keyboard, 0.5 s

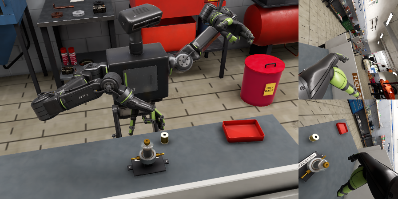R -38 725 781, 10 89 -45, 96 3 27, 96, tips 15 -12 123, 24 105 124, 6 106 125, -10 40 66, -21 39 59. L 288 416 932, -23 -13 -96, -91 -33 26, 96, tips 15 12 123, 24 -105 124, 6 -106 125, -10 -40 66, -22 -39 60. Base. Camera 967, -2 60 80, 100 4 0

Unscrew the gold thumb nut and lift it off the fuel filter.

R> d3 r8 w18 i14 e6 l5
